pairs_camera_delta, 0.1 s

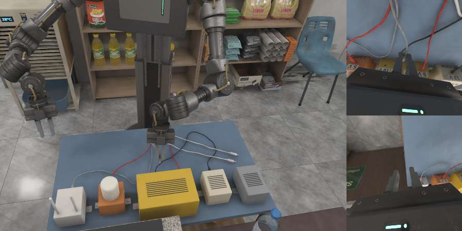R -508 72 1043, 6 92 38, 95 -17 26, 28. L -55 171 1079, -5 93 36, 100 3 6, 10. Base. Camera 937, 6 -72 -69

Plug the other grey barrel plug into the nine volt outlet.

R: position x=+0 y=+0 z=+0 | L: position x=+29 y=+31 z=-16 rotation rx=+0.3 ry=-5.9 rz=-6.2 grip=-10 | base forward=+0 left=+0 turn_left=+0.0
